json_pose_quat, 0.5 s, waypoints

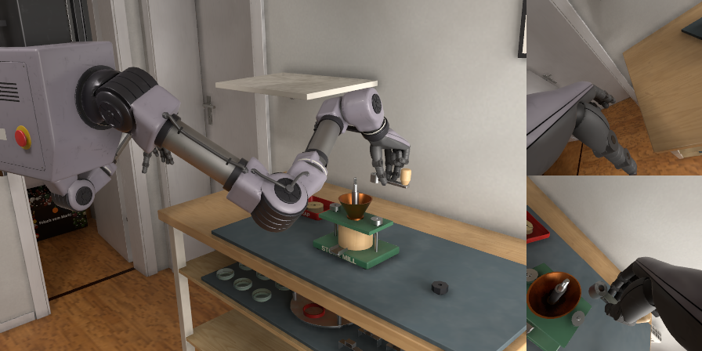R 537 -544 228, -1 -9 -100, 99 -15 0, 11, tips 15 34 124, 22 60 125, 5 59 125, -12 43 56, -28 40 51. L 556 281 150, 0 0 -100, -100 0 0, 96, tips 15 12 123, 26 -105 124, 5 -106 125, -16 -106 122, -40 -102 103. Base. Camera -636 -1012 641, 77 55 -30, 57 -82 -5
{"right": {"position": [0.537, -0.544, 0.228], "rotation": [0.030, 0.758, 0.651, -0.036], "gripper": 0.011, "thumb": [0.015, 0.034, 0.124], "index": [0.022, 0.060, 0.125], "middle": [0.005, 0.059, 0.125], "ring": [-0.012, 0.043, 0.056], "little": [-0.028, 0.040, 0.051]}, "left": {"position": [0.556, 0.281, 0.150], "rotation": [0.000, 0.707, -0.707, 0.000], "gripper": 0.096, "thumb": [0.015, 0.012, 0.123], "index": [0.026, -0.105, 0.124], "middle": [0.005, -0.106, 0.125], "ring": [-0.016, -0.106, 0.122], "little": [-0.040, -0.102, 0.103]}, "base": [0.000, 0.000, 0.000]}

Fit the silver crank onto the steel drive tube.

{"right": {"position": [0.527, -0.492, 0.242], "rotation": [0.043, 0.774, 0.629, -0.054], "gripper": 0.000, "thumb": [0.017, 0.052, 0.117], "index": [0.021, 0.049, 0.121], "middle": [0.005, 0.050, 0.121], "little": [-0.027, 0.040, 0.051]}}
